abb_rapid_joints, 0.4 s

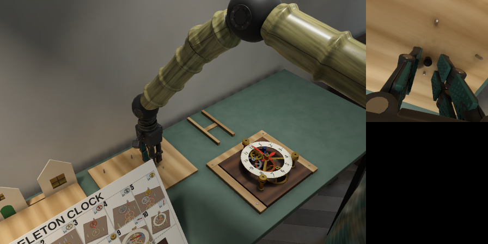R joints 108 -10 15 71 -18 -38 108, 854 23 50, 0 0 -100, 98 19 0, 28. Torso joints 822. Base. Camera 80 381 918, 65 -41 -64, -56 -83 -3
MoveAbsJ [107.5,-10.3,14.6,71.2,-18.2,-37.9,107.7], vmax, fine, tool0;
g_MoveTo 28.2;
Set_torso [822.3];
Set_base [0.0,0.0,0.0];

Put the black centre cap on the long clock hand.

MoveAbsJ [105.8,-10.6,14.0,70.0,-18.1,-37.3,107.5], vmax, fine, tool0;
Set_base [0.1,0.0,0.0];
